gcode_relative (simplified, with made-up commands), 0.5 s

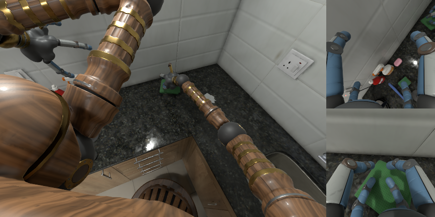R 858 338 918, 53 58 -62, 24 -80 -55, 50, tips 0 -35 179, 34 0 179, 0 34 179, -35 0 179. L 432 659 1326, 70 29 -66, 45 -89 9, 195, tips 0 110 179, 110 0 179, 0 -110 179, -110 0 179. Camera 105 33 1653, 53 24 -81, 41 -91 0

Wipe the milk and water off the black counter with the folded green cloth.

T1 G91 G1 X1.2 Y-0.5 Z-1.7 A0.0 B0.0 C0.0 S50.3
T2 G91 G1 X0.1 Y-0.1 Z0.0
